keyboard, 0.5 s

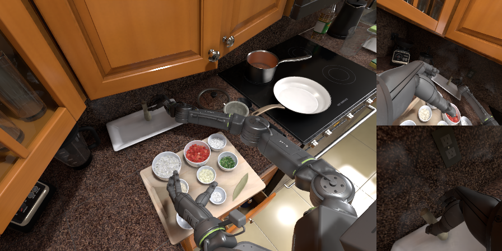R -202 712 693, -92 37 11, 12 1 99, 53, tips 13 2 105, 17 67 106, 3 68 105, -11 70 102, -23 70 92. L -4 484 208, 18 40 90, 97 8 -23, 81, tips 13 10 103, 18 -89 104, 3 -89 105, -11 -90 102, -24 -88 86. Camera 1752, -3 79 61, 100 4 0

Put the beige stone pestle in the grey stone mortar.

R> a28 f8 w4 x7 thumb 0 1 0 index 1 0 0 middle 0 -1 0 ring 0 -1 0
